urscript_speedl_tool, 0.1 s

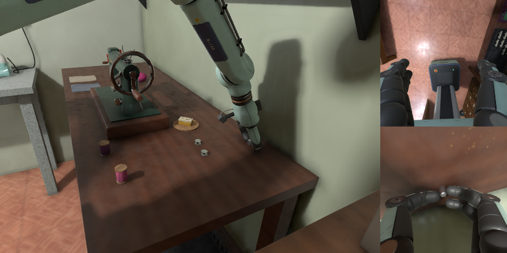R 224 417 705, 36 91 20, -13 -16 98, 13, tips 0 -20 159, 15 15 160, -15 16 160. L -800 213 485, 0 100 0, 81 0 59, 152, tips 0 92 177, 15 -91 178, -15 -91 178. Camera 426, 1 46 89, 100 -3 0

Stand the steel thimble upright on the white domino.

speedl(in_tool([0.000, 0.000, 0.000, 0.00, 0.00, 0.00]), a=5) # right
rq_move(247) # right
set_thumb([0.000, 0.013, 0.000]) # right
set_index([0.000, -0.014, -0.001]) # right
set_middle([0.000, -0.015, 0.000]) # right
speedl(in_tool([0.000, 0.000, 0.000, 0.00, 0.00, 0.00]), a=5) # left
rq_move(0) # left
set_thumb([0.000, 0.000, 0.000]) # left
set_index([0.000, 0.000, 0.000]) # left
set_middle([0.000, 0.000, 0.000]) # left
